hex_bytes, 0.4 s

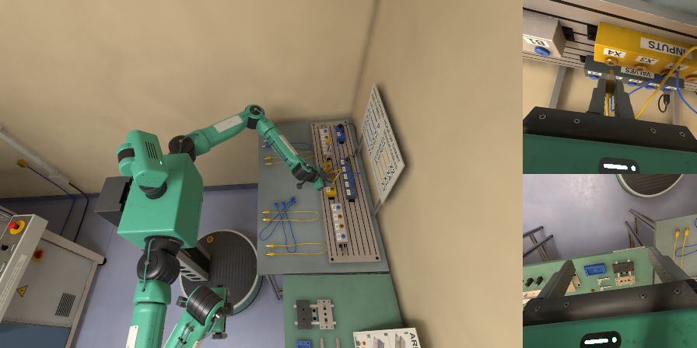R -229 926 97, 0 100 0, 0 0 100, 110. L 213 1196 706, 73 68 2, -4 1 100, 13. Base. Camera 1298, -10 83 55, 99 12 0

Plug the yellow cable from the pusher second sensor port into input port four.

80080080080080080000081B7FA8087EE7F7814FFF800800800
